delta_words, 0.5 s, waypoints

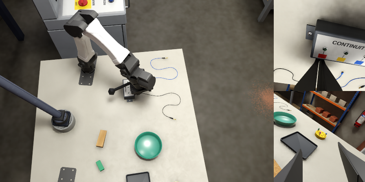R -104 1021 -9, 83 17 53, 52 -57 -64, 75. L -23 1128 531, 32 95 3, -9 0 100, 4. Camera 1151, -2 90 43, 100 2 0

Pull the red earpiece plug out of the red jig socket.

L right 32 up 9 near 6 tipnear 1 ccw 1 tipright 8 close 4
